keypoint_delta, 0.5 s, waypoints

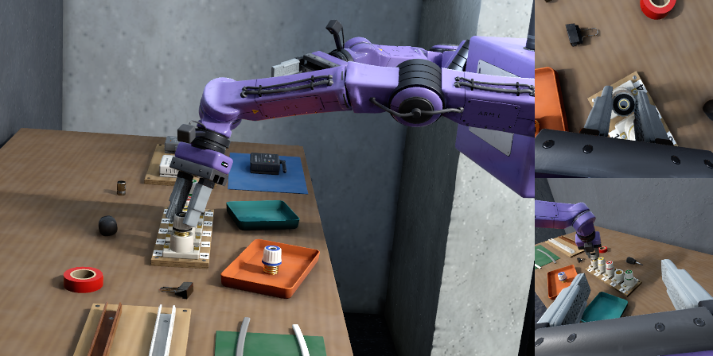R 81 347 1847, -72 16 -67, -69 -13 71, 94. L -109 527 1459, -27 90 -35, -79 0 61, 30. Camera 1412, 2 29 96, 100 -7 0

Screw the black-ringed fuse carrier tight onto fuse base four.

R500500500 L519500464500502563423501584
